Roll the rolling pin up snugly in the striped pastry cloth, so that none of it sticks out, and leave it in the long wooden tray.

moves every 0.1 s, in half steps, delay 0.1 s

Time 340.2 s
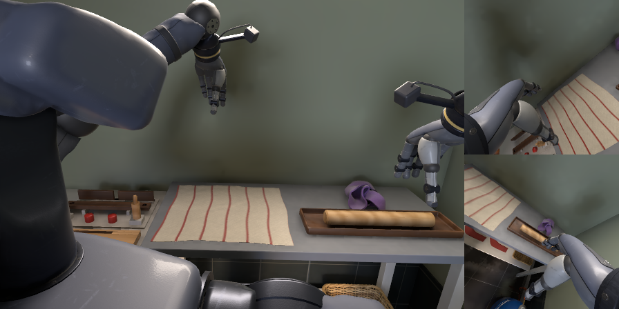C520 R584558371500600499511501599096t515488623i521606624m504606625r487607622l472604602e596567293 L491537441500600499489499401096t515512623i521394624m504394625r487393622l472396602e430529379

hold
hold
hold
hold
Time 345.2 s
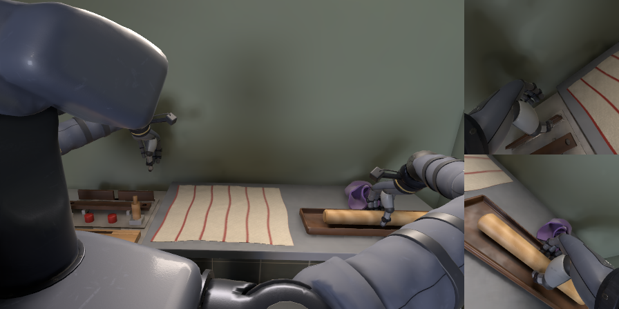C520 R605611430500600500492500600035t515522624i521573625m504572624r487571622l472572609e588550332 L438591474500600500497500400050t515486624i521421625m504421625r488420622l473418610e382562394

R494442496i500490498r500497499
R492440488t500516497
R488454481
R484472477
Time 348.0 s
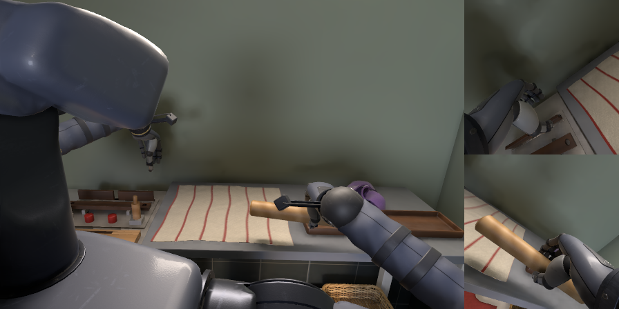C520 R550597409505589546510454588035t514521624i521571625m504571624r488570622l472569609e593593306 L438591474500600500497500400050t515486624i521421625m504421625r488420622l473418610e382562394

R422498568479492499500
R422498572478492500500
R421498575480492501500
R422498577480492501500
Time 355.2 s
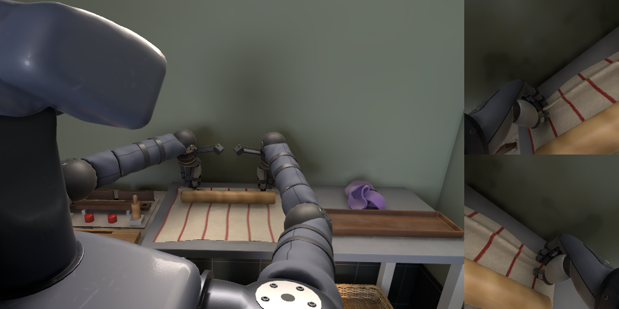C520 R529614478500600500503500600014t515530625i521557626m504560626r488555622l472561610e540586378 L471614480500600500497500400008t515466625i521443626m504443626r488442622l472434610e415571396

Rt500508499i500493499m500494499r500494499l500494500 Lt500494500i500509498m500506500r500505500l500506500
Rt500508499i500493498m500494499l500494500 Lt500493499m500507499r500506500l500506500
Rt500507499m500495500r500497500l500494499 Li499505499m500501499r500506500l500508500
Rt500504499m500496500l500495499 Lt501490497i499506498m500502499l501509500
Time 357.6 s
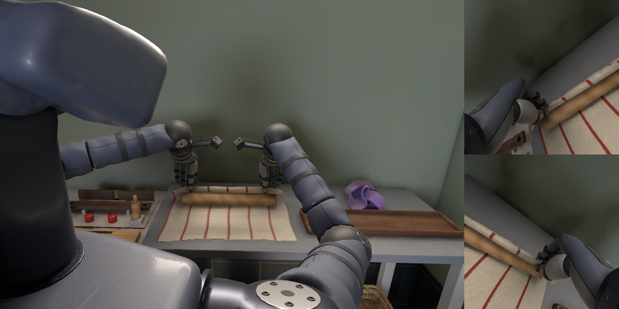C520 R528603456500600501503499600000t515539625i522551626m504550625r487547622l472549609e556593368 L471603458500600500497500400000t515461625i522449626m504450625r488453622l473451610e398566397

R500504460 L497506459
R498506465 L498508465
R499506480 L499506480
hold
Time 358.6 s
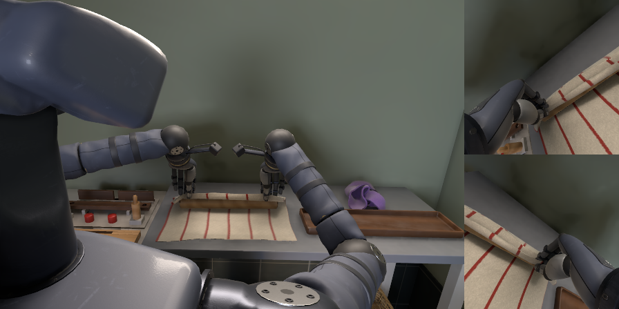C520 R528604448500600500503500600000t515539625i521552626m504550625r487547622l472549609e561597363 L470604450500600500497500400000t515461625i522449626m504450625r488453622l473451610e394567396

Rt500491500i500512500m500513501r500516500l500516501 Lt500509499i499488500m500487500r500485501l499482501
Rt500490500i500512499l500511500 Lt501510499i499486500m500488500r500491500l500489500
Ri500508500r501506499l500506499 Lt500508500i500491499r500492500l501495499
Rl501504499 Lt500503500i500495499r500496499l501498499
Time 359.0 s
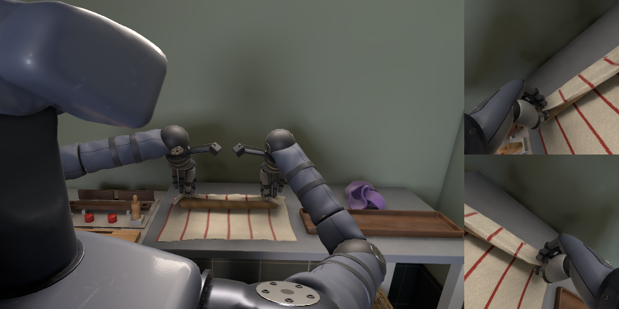C520 R528605448500600500503500600015t515532624i521561625m504562625r487562622l472563610e561597363 L470605450500600499497499400014t515468624i521439626m504438625r488439622l471435610e394567396

Ri500502500 Li500499499
R501500497 L501500497i500501500
R501504488 L500500487
R500506478 L499502476e490496498
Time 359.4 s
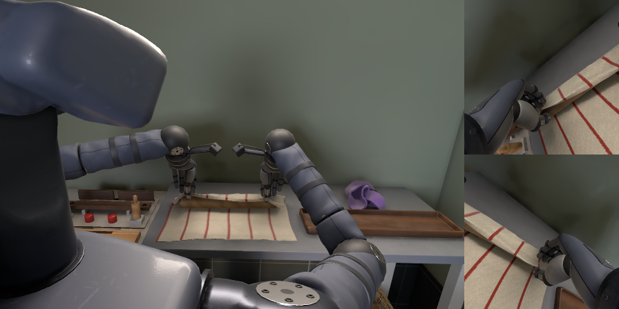C520 R528604448500600500503500600020t515529624i521565625m504564626r488564621l473567609e561597363 L470605450500600500497500400021t515471624i521435625m504436625r488436621l472434610e394567396

R500508473i500500501 L500504469e487492497
R499512476e514508484 L497508468e488500499
R499516480 L497514472
R498520483 L498522474
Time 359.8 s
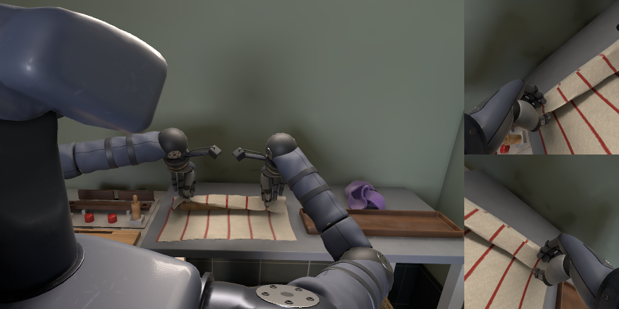C520 R528606442500600500503500600020t515529624i521564625m504564626r488564621l473567609e564599360 L470605444500600500497500400020t515471624i521436625m504436625r488435621l472434610e391566396

R498524487 L498530479i500499501
R499526494m501501500 L496536484
R500524496 L496542493i500496502m500495503
R501518493m501503501 L496542497i500495501r500498501
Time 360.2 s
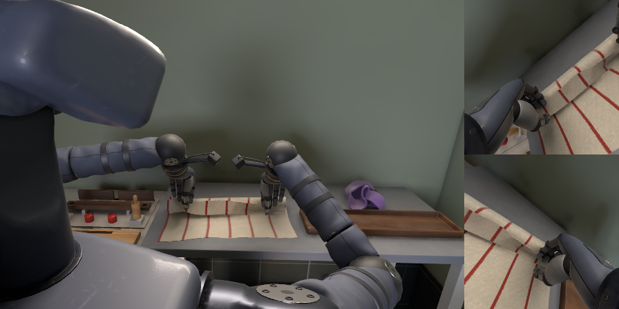C520 R527609439500600501503499600019t515529624i521564626m504562625r488564621l473567609e566602357 L470607438500600501496501400016t515471624i521439625m504440623r488437621l472434610e390568396

R500500487m500502500 L498522487i500499500m500493503
R500480478 L499490476
R499452476 L500456473m500499500
R500434482 L499436480m500502499e499460498
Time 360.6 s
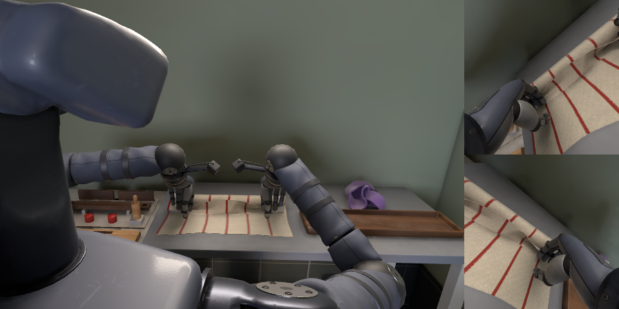C520 R527610436500600500503500600021t515529624i521565626m504565625r488564621l473567609e568602355 L470611436500600500497500400022t515471624i521435626m504433626r488435622l472434610e389570396

R499436489m500499500 L500432487
R499448494 L500440491
R500470496 L501464493
R499490498
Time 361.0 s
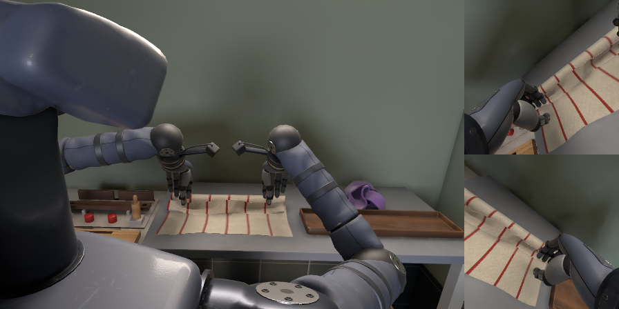C520 R527598433500600500503500600021t515529624i521565626m504565625r488564621l473567609e567597358 L470599432500600500497500400021t515471624i521435626m504435625r488435622l472434610e389562395

L500500500
hold
hold
hold
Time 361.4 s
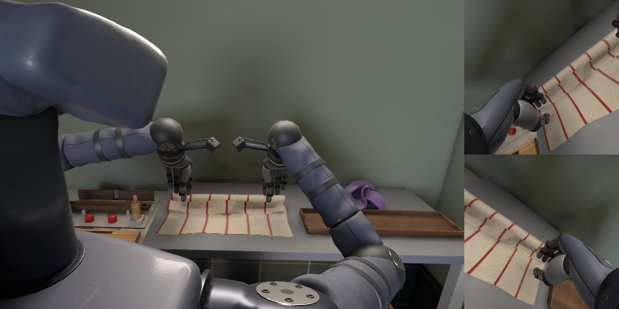C520 R527596433500600500503500600020t515529624i521565626m504564625r488564621l473567609e567596359 L470596432500600499497500400020t515471624i521435626m504435625r488435622l472434610e389561395

hold
Lt515495500i501487501m500495502r500499500
Lt539477492i502463498m499472505r499488503l499495500
Lt549458477i504439485m500439497r497457500l494482499
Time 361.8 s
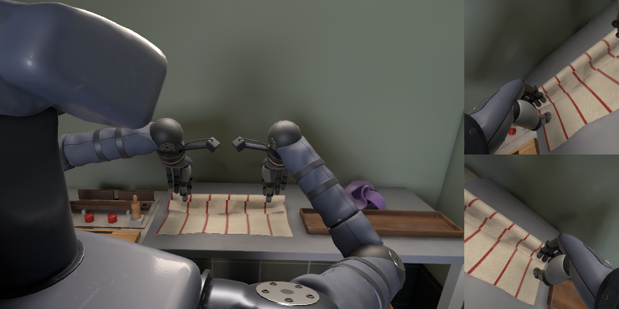C520 R527596433500600500503500600020t515529624i521565626m504564625r488564621l473567609e567596359 L470596432500600500497500400024t524468624i521427627m504432627r488434622l472433610e389561395

Lt534446462i504443476m500429482r496441490l491464492
Lt502445457i503462476m501448476r496439474l489457483
Lt490465471i502482484m501475482l493467481
Lt489485488i501492492m501490491l498480483
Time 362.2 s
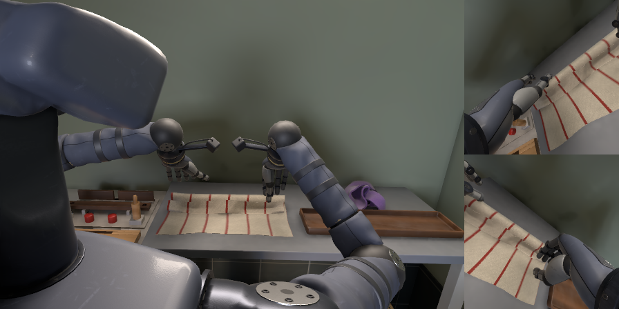C520 R527596433500600500503500600020t515529624i521565626m504564625r488564621l473567609e567596359 L470596432500600500497500400031t566405580i526362603m504356611r483366608l461390598e389561395

Lt493496499i501496496m500493493r500494494l500492491
R504500500t500496500i500504499m500505500r500505500l500504500 L502502504502500499500
R527498496t500488500i500512499m500513500r500512500l500512500 L517512521507500501500
R554498491t500480500i500520500m500520500r500515501l499520500 L536522540513500500500t499499499
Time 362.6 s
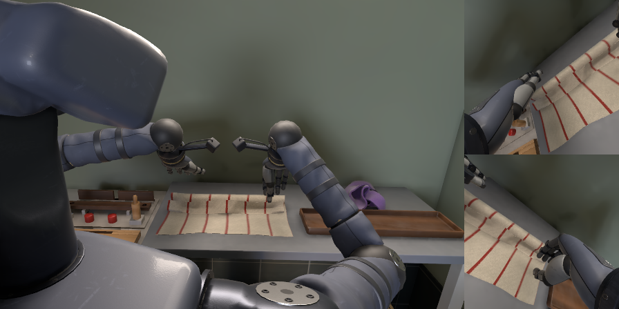C520 R528596433500600500503500600025t515527624i521567625m504567625r488567621l473570609e567596359 L470596433500600501497501400030t556397575i527356597m504347602r482355598l461380589e389561395

R580498490t500480500i500520500m500519500r500519500l501516500 L554532556518500500500
R592498488i500513500m500513500r500514500l501509500 L564536566522500500500t501500499
R597496488 L566540570524500499500t501500500
R594496487l500502500 L564540571524500499500t499500500e567520500
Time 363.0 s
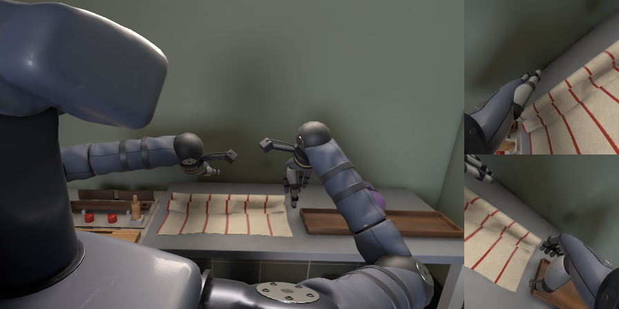C520 R545596430500600500503500600068t515506624i521588625m504588625r488588622l473589609e575595351 L482603446500599514497514401029t556396574i527356597m504347602r483355597l461380589e400565397

R579498488l500503499 L563540574524500499500t499500500e574518497
R558498491e523492471 L564540571526500498500t498499500
R531498496 L561540568525500497500
L554538560523500497500
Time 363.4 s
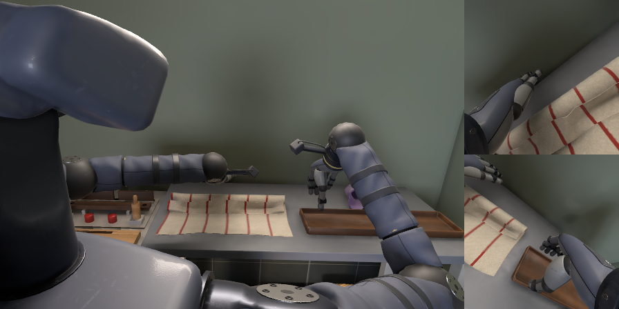C520 R561595428500600500503500600070t515505624i521589625m504589625r488589622l473592608e581594343 L496612461500595530497530405029t556396574i527356597m504347602r483355597l461380589e416570396

L536542540515500499500t501500500
L519540520e532540489
L506538504504500498500t499500500e508540494
L503536487t497499500e494532496
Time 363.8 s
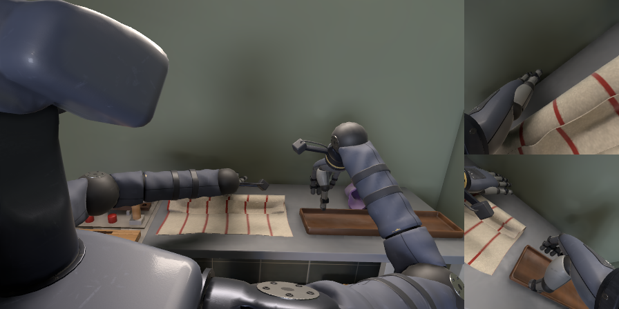C520 R561595428500600500503500600070t515505624i521589625m504589625r488589622l473592608e582593342 L503621469501592538497538408030t557396574i527356597m504347602r483355597l461380589e428577393

L499520458t499500500e478516504
L499504429t499500500e469504509
L498502414t501501500e466502508
L499502411e474500506
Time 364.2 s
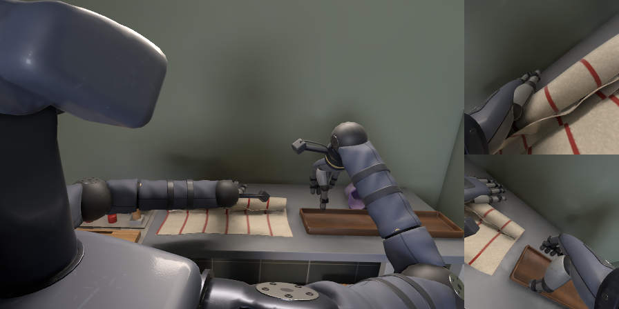C520 R561595428500600500503500600070t515505624i521589625m504589625r488589622l473592608e582593342 L503623458502592539497539408029t554396574i527356597m504347602r483355597l461380589e424581393

L498504410t502500500
L499502407
L499500407
L500500409t500500501e502502499
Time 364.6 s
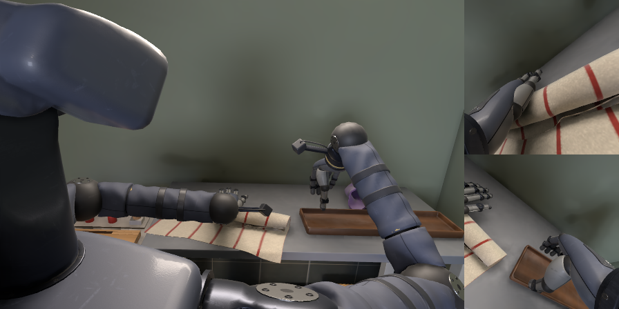C520 R561595428500600500503500600070t515505624i521589625m504589625r488589622l473592608e582594343 L502623439502592539498539408029t556396574i527356597m504347602r483355597l461380588e419582394

R500500500 L499498411e508500498
L499498416t501501501e510504497
L499498431t497499500e510504497
L499498445l499498497
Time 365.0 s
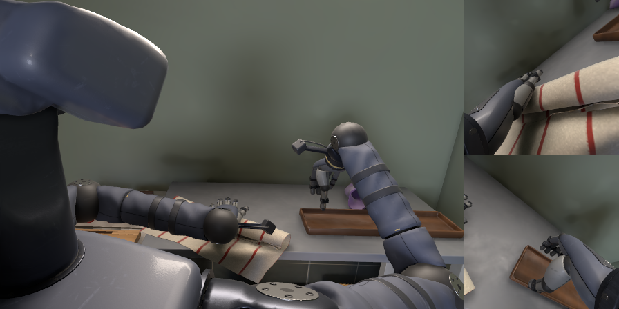C520 R561595428500600500503500600070t515505624i521589625m504589625r488589622l473592608e582593342 L501622421502592539497539408030t557397575i527356597m504347602r483355597l461379587e420583394

L499498453t501500499
L499492462t501500500l499498496
L500476487l500499498
L501460515l500499498
